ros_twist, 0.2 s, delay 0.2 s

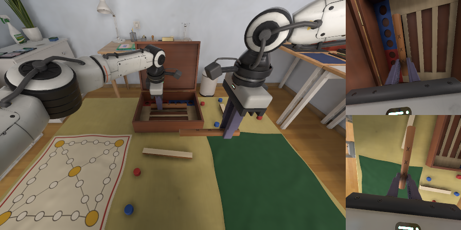R 416 -162 133, 0 0 -100, 100 1 0, 22. L 672 64 34, 23 0 -97, -97 -2 -23, 22. Base. Head 0 42. Camera 154 0 432, 74 0 -67, 0 -100 0

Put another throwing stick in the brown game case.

right_twist: {linear: {x: 0.000, y: 0.000, z: 0.000}, angular: {x: 0.00, y: 0.00, z: 0.00}}
right_gripper: {position: 0.000}
left_twist: {linear: {x: -0.002, y: 0.000, z: -0.018}, angular: {x: 0.00, y: 0.00, z: 0.00}}
left_gripper: {position: 0.000}
cmd_vel: {linear: {x: 0.000, y: 0.000}, angular: {z: 0.00}}
head: {pan: 0.00, tilt: 0.00}
